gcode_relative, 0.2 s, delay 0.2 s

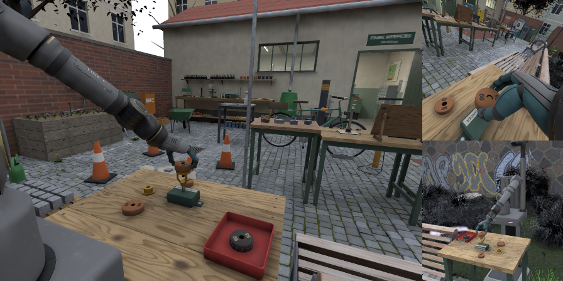R 522 7 130, 43 12 -89, 26 -96 0, 47, tips 13 10 104, 18 69 105, 4 70 105. Base. Camera 0 -298 361, 90 36 -25, 38 -92 2

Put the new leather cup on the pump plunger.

G91 G1 X-0.4 Y0.4 Z-4.9 A0.0 B0.0 C0.0 S31.9
